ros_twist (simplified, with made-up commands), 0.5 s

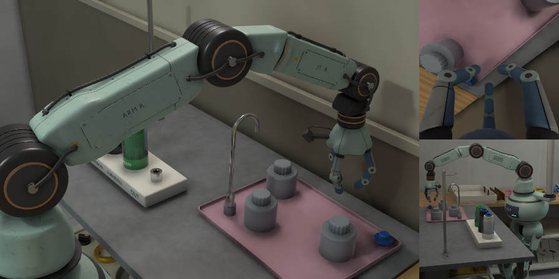R 558 -380 928, -2 -5 -100, 98 -19 -1, 37, tips 0 -27 147, 23 13 147, -23 13 146. Base. Camera -549 -625 1647, 77 41 -49, 48 -88 0

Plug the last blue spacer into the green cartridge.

twist: {linear: {x: -0.074, y: -0.189, z: -0.066}, angular: {x: -0.01, y: 0.01, z: 0.04}}
gripper: {position: 0.038}
thumb: {thumb_x: 0.000, thumb_y: 0.000, thumb_z: 0.000}
index: {index_x: 0.000, index_y: 0.000, index_z: 0.000}
middle: {middle_x: 0.000, middle_y: 0.000, middle_z: 0.000}
cmd_vel: {linear: {x: 0.000, y: 0.000}, angular: {z: 0.000}}
